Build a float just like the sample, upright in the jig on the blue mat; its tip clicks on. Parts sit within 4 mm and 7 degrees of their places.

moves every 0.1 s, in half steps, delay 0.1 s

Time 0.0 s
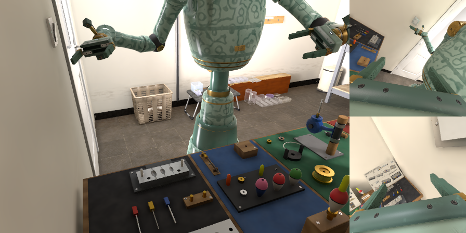C528 R426547441497519402402518507110e475551547 L612542465402521496487458590110e672535540

hold
B502501500
B508503500
B516506500
B523509500
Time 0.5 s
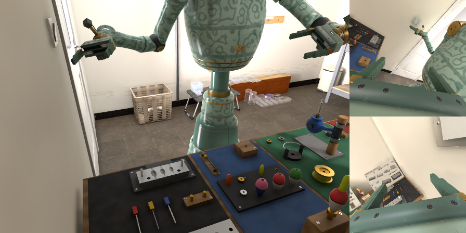C528 R427547440497518402402519506110e476551546 L613542464402521496487458590110e673535539

L505502496 B528510500
B530511500
B530511500
B527510499
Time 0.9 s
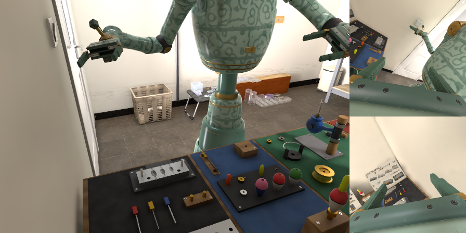C528 R436547430497519402402518506110e484551538 L622542454402521496487458590110e681535530

B522508499
B515506500
hold
hold
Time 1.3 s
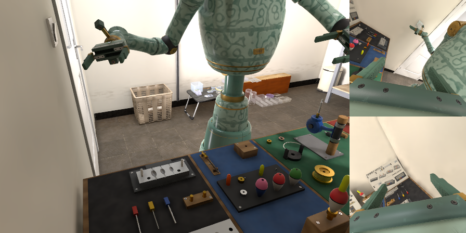C528 R443547424497519402402518507110e491551531 L628542448402520496487458590110e688535523

hold
hold
hold
hold
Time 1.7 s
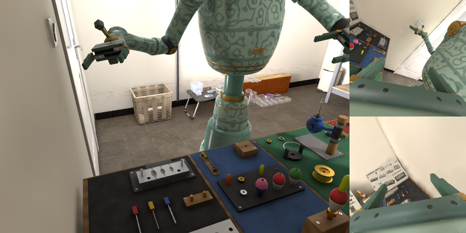C528 R442547424497519402402518507110e491551530 L628542448402521496487458590110e688535523

hold
hold
R512508497505498502497
R527518492512496503490
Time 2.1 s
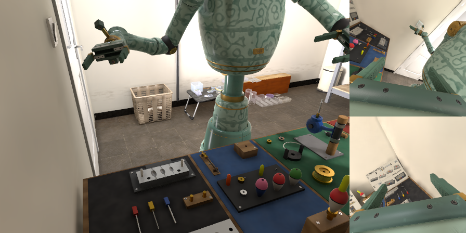C528 R442547424497519402402518507110e491551530 L628542448402521496487458590110e688535523

R544530487522494505500
R558542483531492506492
R568548480536490508500
R572552481536488508493
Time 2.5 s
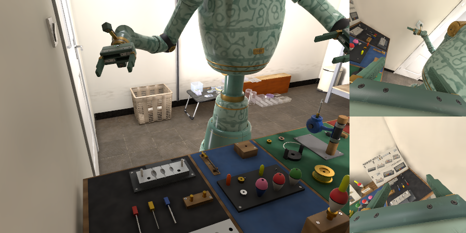C528 R452554421500536407401513505092e489549533 L628542448402521496487458590110e688535523

R572552481536488508500e474492485
R571552483539488509492e471494474
R573552482539488509500e463492466
R571552483539488509492e459490457
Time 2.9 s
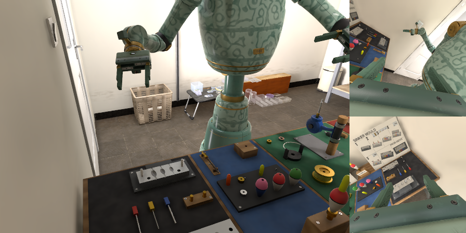C528 R468565417505559420400507499077e484547530 L628542448402521496487458590110e688535523

R570552484539490509500
R570550484537490510492
R571550483537488510500e430462422
R571550483538488507491e406430402
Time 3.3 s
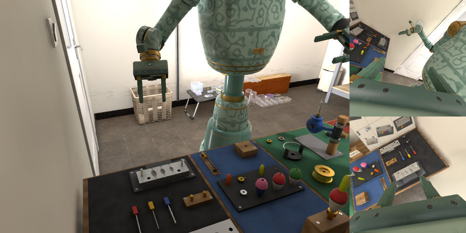C528 R483576413506579439400502492061e475545520 L628542448402521496487458590110e688535523

R569552487539488509500e416426382
R569552489539488509492e445438369
R569550489538490507500e475448362
R569550487538490507491e499458362
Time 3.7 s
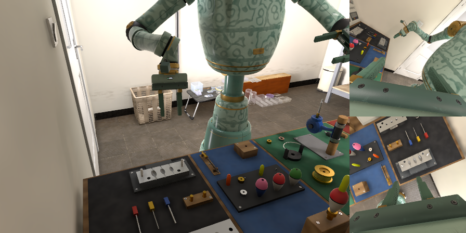C528 R497587410504593463401498484044e460533497 L628542448402521496487458590110e688535523

R564552487538490507500e524474369
R562552487538490507493e546494383
R566552486538490507500e567510395
R570554484537488505494e582518404
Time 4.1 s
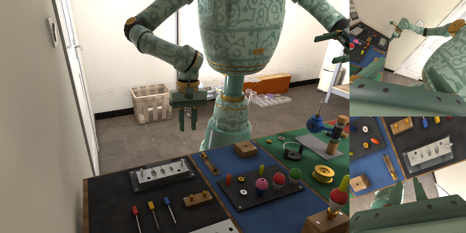C528 R511598407499599490403497477028e464527470 L628542448402521496487458590110e688535523

R569558487536488506500e591516411
R565560488533490505500e597514419
R550548489524492505500e585508440
R533532492517496503500e563504461
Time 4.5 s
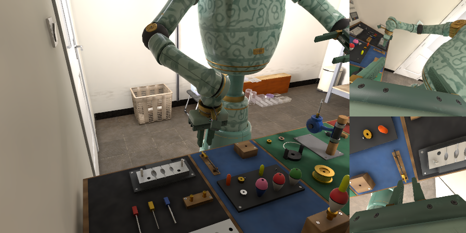C528 R525611404495599515405500469022e483531451 L628542448402521496487458590110e688535523

R516516497507498501500e533502481
R506506499
hold
hold
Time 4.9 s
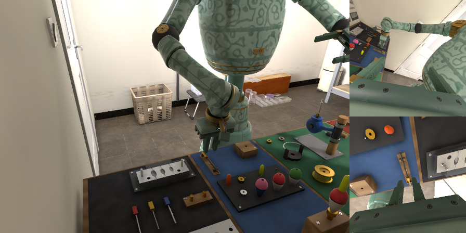C528 R528614403493598520406500467022e491531446 L628542448402521496487458590110e688535523

R501512502
R501526502
R503544501499498498500
R504554498497496499500
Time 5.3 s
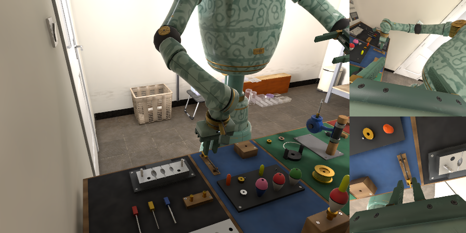C528 R528618403493598520406500467022e493533446 L628542448402521496487458590110e688535523

R504550500
R503534501
R500520500
R498508501
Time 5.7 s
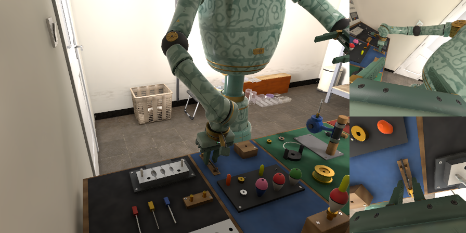C528 R529627403493598519406500465022e499537447 L628542448402521496487458590110e688535523

R500502500
hold
R500500500500500500478
hold
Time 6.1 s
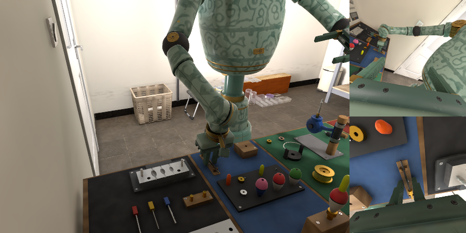C528 R529627403493598519406500465022e500537447 L628542448402521496487458590110e688535523

hold
hold
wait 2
R501482502
R501464502497498497500
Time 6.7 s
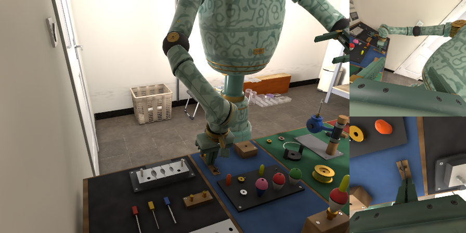C528 R529627403493598519406500465003e500537447 L628542448402521496487458590110e688535523

R509454505489494490500
R519454509483490481500
R526458510477488478500
R528466509476486476500
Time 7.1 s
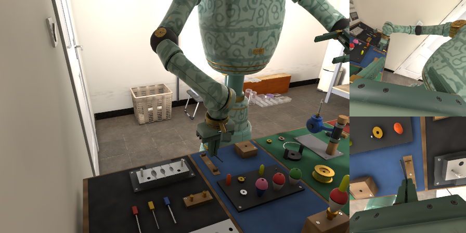C528 R531618404501600509408505460003e489534449 L628542448402521496487458590110e688535523

R529470511473486475500
R529470511473486475500
R529470511473486475500
R531472510475486474500
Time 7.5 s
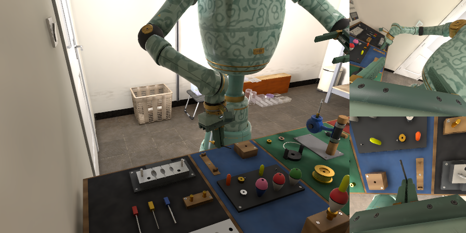C528 R537612406518598491414511450003e478532456 L628542448402521496487458590110e688535523

R531474510475486474500
R529476511473486475500
R530478513473486475500e474502540
R530478513473486475500
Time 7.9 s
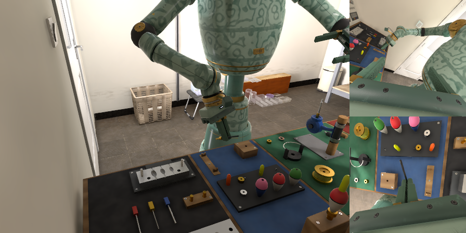C528 R544606408537590476423516439003e471531463 L628542448402521496487458590110e688535523

R530482513473486475500
R530486513473486475500
R531488515473486475500
R531490515473486475500
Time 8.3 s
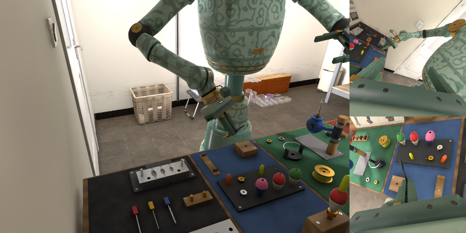C528 R550603411555576465432516428003e467532471 L628542448402521496487458590110e688535523

R529492516473486475500
R529496516473486475500
R529498516473486475500
R528498514473488475500
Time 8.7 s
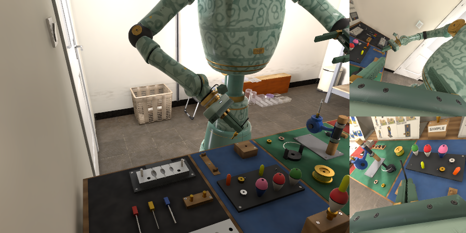C528 R556602414571557459443513419003e466533474 L628542448402521496487458590110e688535523

R526498515473488475500
R525500517474486477500e519508478
R525502517474486477500e524522489
R523506516475486478500
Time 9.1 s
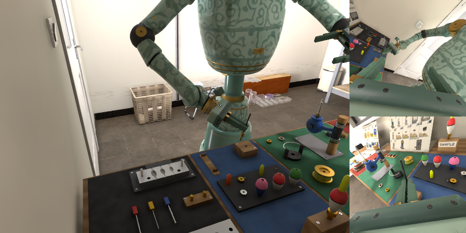C528 R562602417583535457453506412003e469533469 L628542448402521496487458590110e688535523

R516512510481490482500
R509514505488494488500
R503510503493498494500
hold
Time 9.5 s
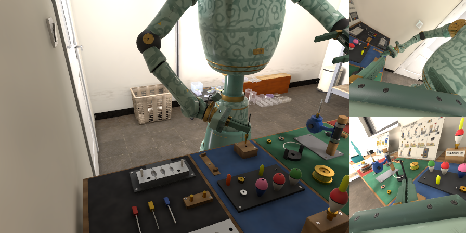C528 R565604419589520459459500409003e475538468 L628542448402521496487458590110e688535523

R500500500500500500500
hold
hold
hold
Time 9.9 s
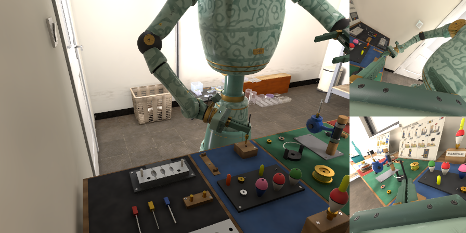C528 R565604419589520459459499409003e475539468 L628542448402521496487458590110e688535523

R500504500
R503508501
R505510502
R503510501
R500510500
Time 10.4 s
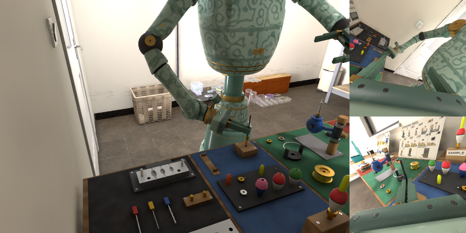C528 R566606419589520459459499409003e476540468 L628542448402521496487458590110e688535523

R500510500
hold
hold
hold
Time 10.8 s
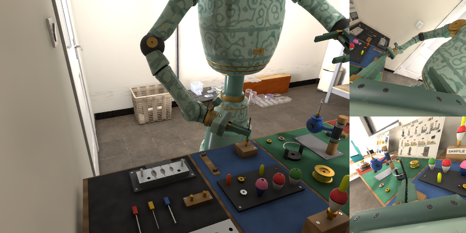C528 R566608419589520459459500409003e478541468 L628542448402521496487458590110e688535523

R499508503
R498518501
R500522500
R500520500502500499500
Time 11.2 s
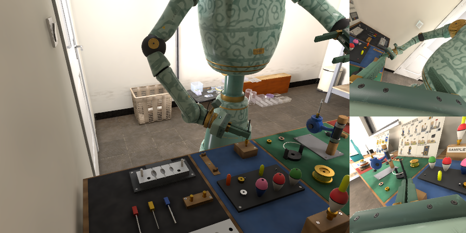C528 R566610419589520460459500409003e479542468 L628542448402521496487458590110e688535523

R500512500
R500506500500500500519
hold
hold
